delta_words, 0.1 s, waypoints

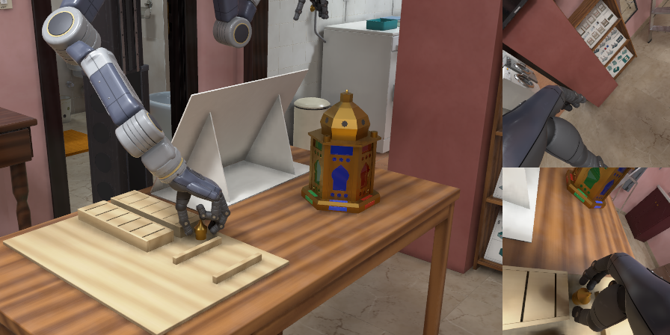R -96 522 1136, 0 100 0, 95 0 31, 33, tips 15 23 125, 24 71 126, 6 71 125, -10 40 66, -22 39 60. L 196 198 2073, 0 100 0, -85 0 -53, 96, tips 15 12 123, 21 -106 124, 4 -106 125, -13 -107 122, -28 -104 102. Base. Camera 553, 0 33 94, 100 -1 0

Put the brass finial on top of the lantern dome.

R up 1 tipaway 0 close 1t500502500i500497500m500498500r500500499l501500498 L right 0 tipaway 1 cw 1 B500500500
